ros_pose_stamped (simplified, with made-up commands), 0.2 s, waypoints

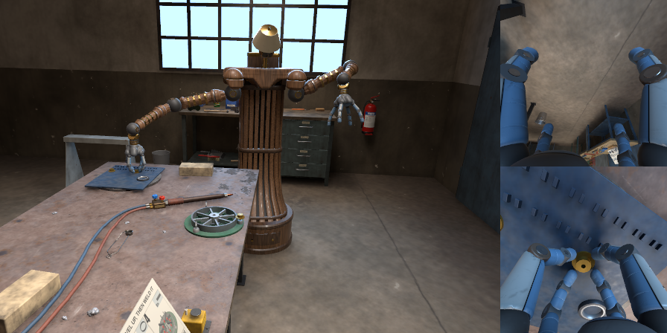R 435 -911 797, 0 0 -100, 44 90 0, 44, tips 0 -32 179, 32 0 179, 0 32 179, -32 0 179. L 550 478 1163, 32 4 -95, -75 62 -23, 195, tips 0 110 179, 110 0 179, 0 -110 179, -110 0 179. Base. Camera 2746 -328 1571, -95 8 -31, 8 100 3
right_pose: {position: {x: 0.4354, y: -0.9107, z: 0.7974}, orientation: {x: -0.226, y: -0.974, z: 0.001, w: 0.001}}
right_gripper: {position: 0.0437}
right_thumb: {thumb_x: 0.0000, thumb_y: -0.0316, thumb_z: 0.1786}
right_index: {index_x: 0.0320, index_y: -0.0003, index_z: 0.1788}
right_middle: {middle_x: 0.0003, middle_y: 0.0318, middle_z: 0.1788}
right_ring: {ring_x: -0.0318, ring_y: 0.0002, ring_z: 0.1787}
left_pose: {position: {x: 0.5502, y: 0.4785, z: 1.1633}, orientation: {x: -0.436, y: 0.885, z: -0.053, w: 0.156}}
left_gripper: {position: 0.1954}
left_thumb: {thumb_x: 0.0000, thumb_y: 0.1097, thumb_z: 0.1788}
left_index: {index_x: 0.1098, index_y: 0.0000, index_z: 0.1788}
left_middle: {middle_x: 0.0000, middle_y: -0.1098, middle_z: 0.1788}
left_ring: {ring_x: -0.1098, ring_y: 0.0000, ring_z: 0.1788}
base: {forward: 0.0000, left: 0.0000, turn_left: 0.000}

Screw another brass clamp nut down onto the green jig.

right_pose: {position: {x: 0.4357, y: -0.9108, z: 0.7971}, orientation: {x: -0.226, y: -0.974, z: 0.000, w: 0.001}}
right_gripper: {position: 0.0323}
right_thumb: {thumb_x: 0.0000, thumb_y: -0.0236, thumb_z: 0.1786}
right_index: {index_x: 0.0240, index_y: -0.0003, index_z: 0.1788}
right_middle: {middle_x: 0.0003, middle_y: 0.0238, middle_z: 0.1788}
right_ring: {ring_x: -0.0238, ring_y: 0.0002, ring_z: 0.1787}
left_pose: {position: {x: 0.5503, y: 0.4784, z: 1.1634}, orientation: {x: -0.436, y: 0.885, z: -0.053, w: 0.156}}
base: {forward: -0.0001, left: -0.0001, turn_left: 0.000}
